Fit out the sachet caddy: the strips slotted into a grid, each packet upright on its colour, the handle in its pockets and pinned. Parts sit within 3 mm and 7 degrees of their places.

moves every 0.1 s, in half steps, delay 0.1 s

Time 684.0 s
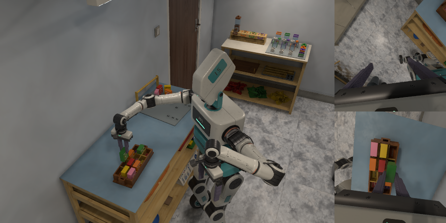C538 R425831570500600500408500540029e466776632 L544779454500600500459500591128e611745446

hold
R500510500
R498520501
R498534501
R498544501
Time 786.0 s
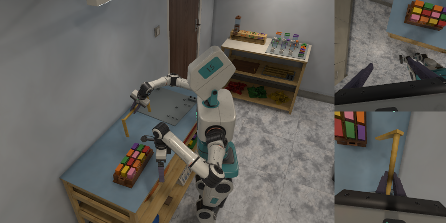C538 R434806640458588522421452539018e507768686 L490778484500600500506500600128e545745446

R489506393
R489504393499496498500
R489504391498496499500
R491506392498496499500
R491508392
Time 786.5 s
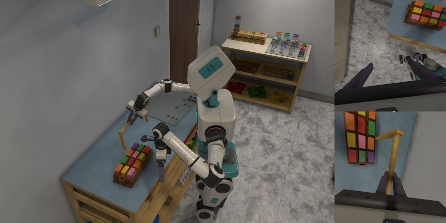C538 R431808608459589520419455538018e494766658 L490778484500600500506500600128e545745446

R489506391498498499500
R489506391498496499500
R489508393498496499500
R490512397498496499500
R490516403
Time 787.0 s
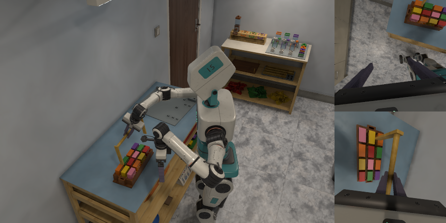C538 R429810578461591518417457537018e492764630 L490778484500600500506500600128e545745446

R493520433500498500500
R496524466
R497520490
R498512499
R500508500
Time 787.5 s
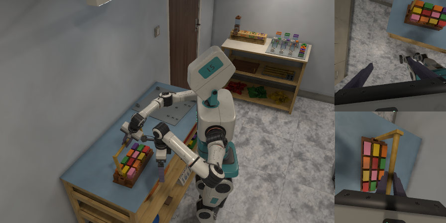C538 R428815568461590517417457536018e494765619 L490778484500600500506500600128e545745446

R500506500
hold
hold
R502500499
hold
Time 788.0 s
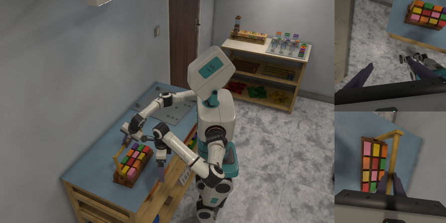C538 R428816568461591517417457536018e494765620 L490778484500600500506500600128e545745446

R501502502
R501510502
R502522501498500499500
R502530501
R501534502
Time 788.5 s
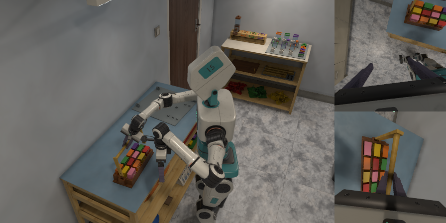C538 R428821569462591516417458536018e494768621 L490778484500600500506500600128e545745446

R500528500
R499518498
R502512499
R502508499
R501502504
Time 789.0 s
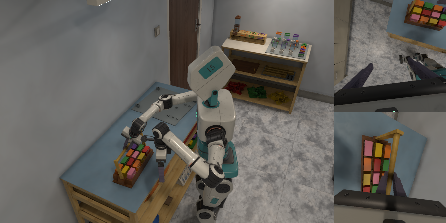C538 R428826568462591516417458536018e494770621 L490778484500600500506500600128e545745446

R501500504
R500500500502500499500
R496502495
R497500497
R499498502
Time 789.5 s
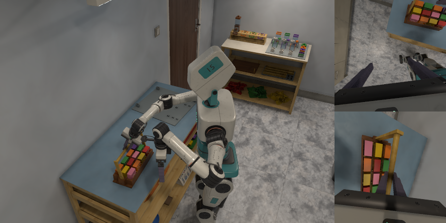C538 R428826568462591517417458536018e494770621 L490778484500600500506500600128e545745446

R497500505
R493502504
R495502504
R500504500501500502500
R506504498504500507500
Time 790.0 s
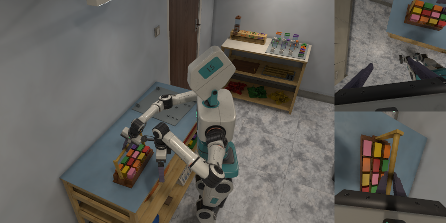C538 R427826569462591516416459536018e494770621 L490778483500600500506500600128e545745446

R512506497505500511500
R515504494506500513500
R515504494503500512500
R511502495502500506500
hold
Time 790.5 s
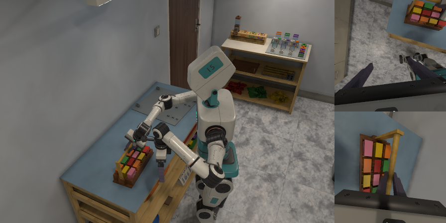C538 R430828568453586520421449534018e494772622 L490778484500600500506500600128e545745446

hold
R508506498503500503500
R513512494504500507500
R511518495504500507500
R508522498504500505500
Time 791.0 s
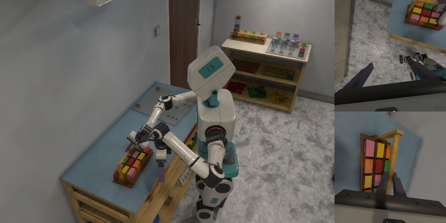C538 R432830567449583522423445533018e494773622 L490778484500600500506500600128e545745446

R504526499
R500526500
R500522500
R500516500
R500508500
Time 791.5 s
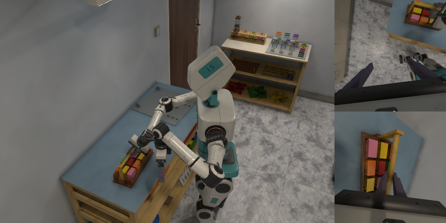C538 R433836567448582523424443533018e494777622 L490778484500600500506500600128e545745446

hold
hold
R500504500500500500516
hold
hold
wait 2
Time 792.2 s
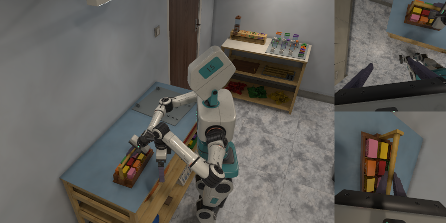C538 R433836567448582523425443532028e494777622 L490778484500600500506500600128e545745446

hold
R504496499496500495500
R510486497494500485500
R515470495491500478500
R520454490488500474500
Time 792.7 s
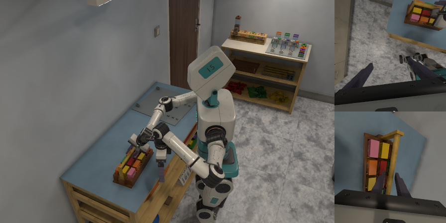C538 R434835566454586520421450534034e494776622 L490778484500600500506500600128e545745446

R524452510493496477500e496480520
R523460550501486483500e490490559
R521474584507478488496e489496591
R523488600510474491500e494502600
R526496603512472490500
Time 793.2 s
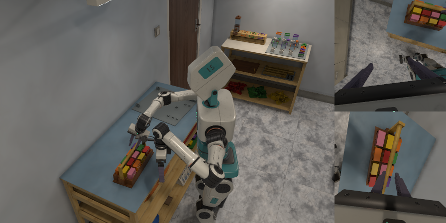C538 R441824581467593515409465522034e492772639 L490778484500600500506500600128e545745446

R527498605514472490500
R525498605516472489500e513482594
R525498605516472491500e519472592
R525500605514474492500e527482592
R525500605514474492500e531486585
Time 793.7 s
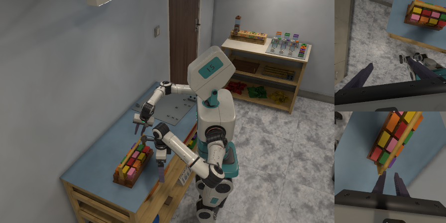C538 R447823606470594518405470495030e495769661 L490778483500600500506500600128e545745446

R525500605514474492500e536488581
R524498603515474494500e545494583
R522498604515474495500
R522500604517474495500
R524502603518474497500
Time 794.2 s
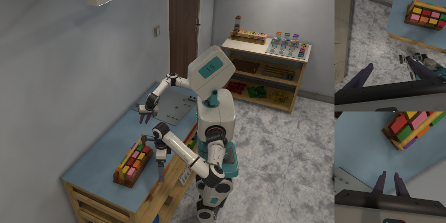C538 R453823635469592523408477467030e506767684 L490778484500600500506500600128e545745446

R522502604516476497500
R520502604515476500500
R522504602515474500500
R522504602516474499500
R520504603517476501500
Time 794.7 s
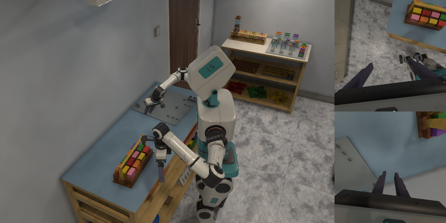C538 R459824664463589528419485443030e526766704 L490778484500600500506500600128e545745446

R522506602516476504500
R522506602514476504500
R522506602514476504500
R520506603514476504500
R519508601514476506500
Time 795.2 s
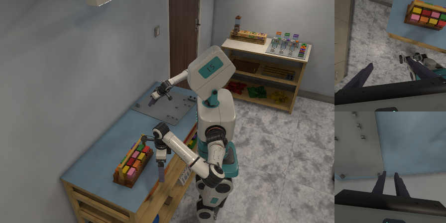C538 R465825695452583530437492422030e560767716 L490778484500600500506500600128e545745446

R519508601514476506500
R519508601512476507500
R519508601511476509500
R521508598511476509500
R520508594511476509500e561496488
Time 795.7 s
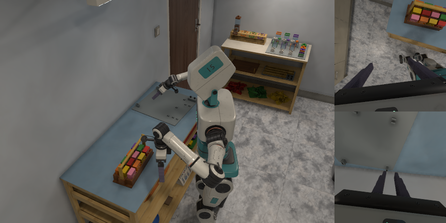C538 R470827720441576527455497411030e580765716 L490778484500600500506500600128e545745446

R515506579509480510500
R508502556507486508500
R505500530
R501500510502498501500
R501500502
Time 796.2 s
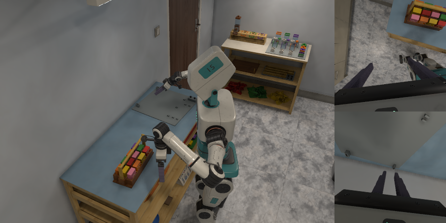C538 R473829736433571523468500405030e591763714 L490778484500600500506500600128e545745446

hold
R500500500
B500500496
B500500485
B500500470
R502500501 L499500502 B500500455
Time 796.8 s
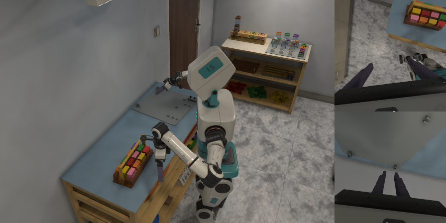C538 R477829739434570525465500406030e597763713 L487778486500600500509500600128e539745448

B500500443
R502500501 B500500435
B500500432
R502500501 B500500433
B500500438
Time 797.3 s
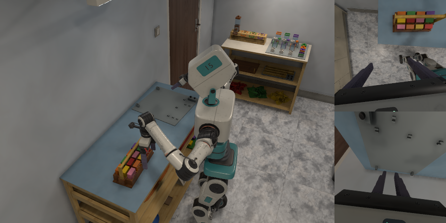C538 R513829756440570538446500416030e623763707 L470778507500600500529500596128e515745457

R500500500 L500500500 B500500448
B500500460
R498500499 B500500475
R496500499 L499500498
R496500499 L501500496
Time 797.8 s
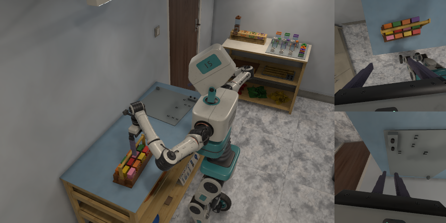C538 R546829765448570548432500427030e645763697 L459778528500600500546500589128e494745471

hold
L500500500
hold
hold
hold
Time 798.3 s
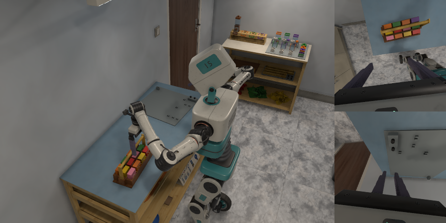C538 R545829765448570548432500427030e644763697 L459778527500600500546500589128e495745470

R498514499
R496532499
R494554500
R491564498500498500500
R495554497
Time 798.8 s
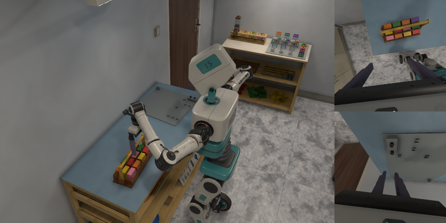C538 R544837765448570548432500426030e642764699 L459778527500600500546500589128e495745470

R499534498
R500518500
R500510500
R501506502
hold
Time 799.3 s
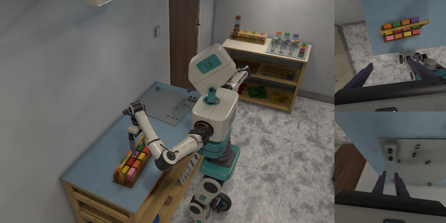C538 R544844765448570548433500426030e639765701 L459778527500600500546500589128e495745470

hold
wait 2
R504514501
R511532501
R511550501
R509558502
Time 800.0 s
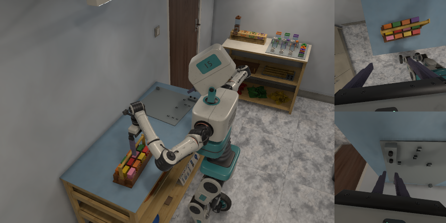C538 R545848765448571548433500426030e639765701 L459778527500600500546500589128e495745470

R504550501
R502536499
R500518500
R500506500
hold
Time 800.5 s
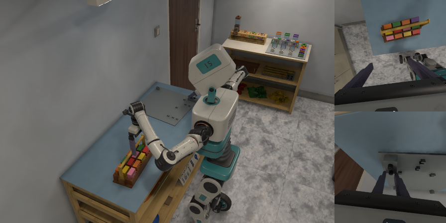C538 R546859765448570548433500426030e635767704 L459778527500600500546500589128e495745470

R499500498500500500492
hold
hold
hold
hold
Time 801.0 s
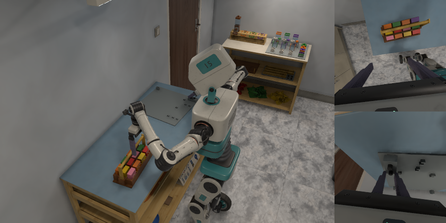C538 R546859765448570548433500426027e635767704 L459778527500600500546500589128e495745470

R501500502500500500492
hold
R500500500500500500494
hold
R500500500500500500494
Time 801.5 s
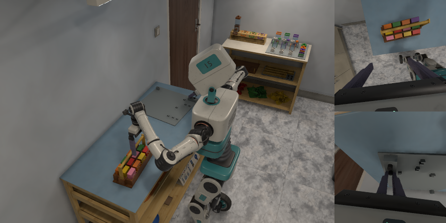C538 R546859765448570548433500426015e635767704 L459778527500600500546500589128e495745470

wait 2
R500474500
R500448500
R496430493497502497500e528490481
R488422481494506495500
R473428458489510491500
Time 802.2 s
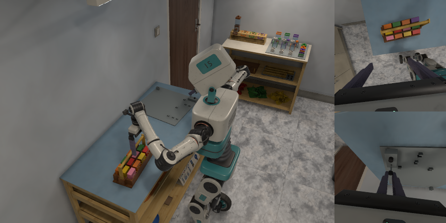C538 R546850764449571548432500427014e639765702 L459778527500600500546500589128e495745471

R462442436485516484500
R451464420480520481500
R450482415478524482500
R449492413478524482500
R449496411477524484500
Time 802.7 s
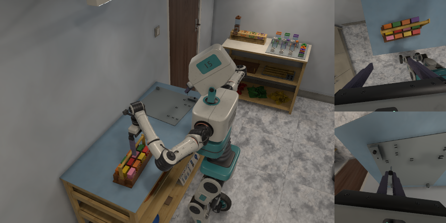C538 R535836747466584542421500438014e631766706 L459778527500600500546500589128e495745471

R450498408475524485500
R451498410475522485500e396500531
R449498411473522487500
R446498410473524487500
R448500407472524490500
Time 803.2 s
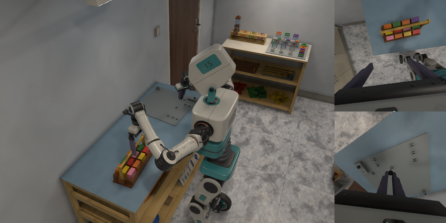C538 R522835722487596526410500457014e605768715 L459778527500600500546500589128e495745471

R448498407472522491500
R446500408472522491500
R446500408471522492500
R443502406471522494500e431504487
R443502406472524498500
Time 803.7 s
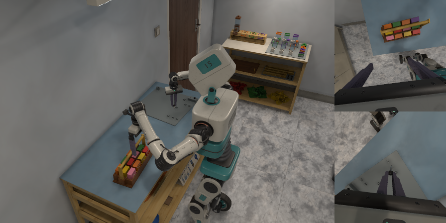C538 R507835696501600501402501478014e579769714 L459778527500600500546500589128e495745471

R443500406470524498500
R441500407469522501500
R439502407471522500500
R439504407471524502500
R441504407470524503500
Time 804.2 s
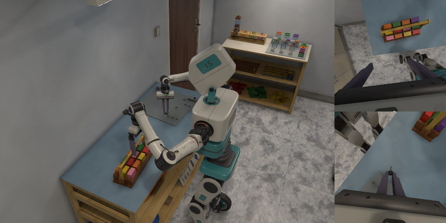C538 R491835670501597474400501500014e563773708 L459778527500600500546500589128e495745470

R440504409470524505500
R438504410473524506500
R437504408471522507500e473526479
R437508408471522509500
R438518412472524510500
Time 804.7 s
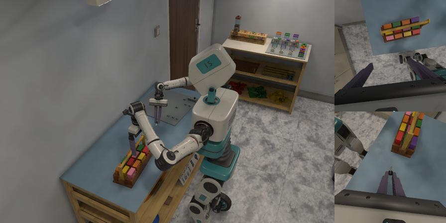C538 R474836644489586449402501522014e553781702 L459778527500600500546500589128e495745471

R443540421476522509500
R452564435479518508500
R466584456486512508500
R482592476493508506500
R493576492
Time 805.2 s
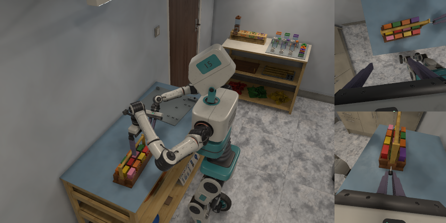C538 R460852624473572435408501539014e549797692 L459778527500600500546500589128e494745471

R500552500
R501530502
R501516502
R501508502500500500500
R500504500
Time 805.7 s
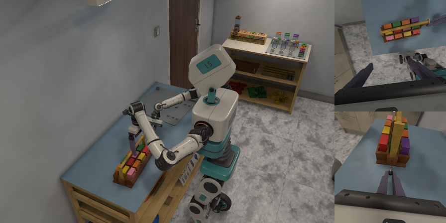C538 R460863623472571436408500540014e549801690 L459778527500600500546500589128e495745471

hold
R500500500
hold
hold
R495500491
R490498480
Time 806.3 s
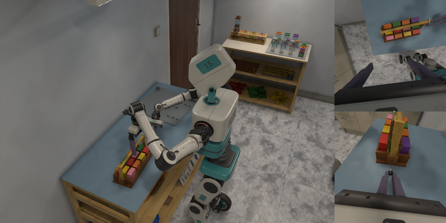C538 R460863623472571436408500540014e549801690 L459778527500600500546500589128e495745471

R489498476
R490500480
R494502485
R495502489
R497500490
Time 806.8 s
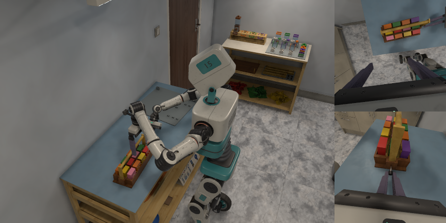C538 R457863618472571436408500540014e546801687 L459778527500600500546500589128e495745471

R498500492
R495500491
R495500489
R494500485
R492500481
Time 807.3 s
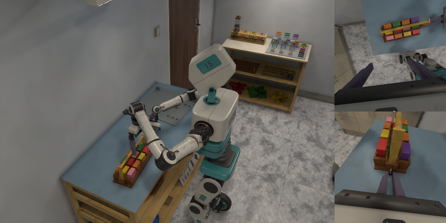C538 R456863615472571436408500540014e544802685 L459778527500600500546500589128e495745471

R494500485
R495500489
R495500491
R496500493
hold
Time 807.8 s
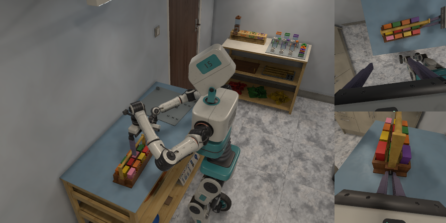C538 R455863612472571436408500540014e542802683 L459778527500600500546500589128e495745471

hold
R499500496498500501512
hold
hold
hold
hold
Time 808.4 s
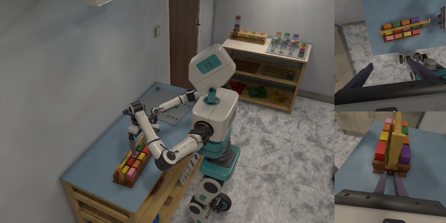C538 R455863612472571435408500540026e542802683 L459778527500600500546500589128e495745471

R499500496
R504494505
R511484524
R514464533502500499500
R511438524
R516422525508500498504
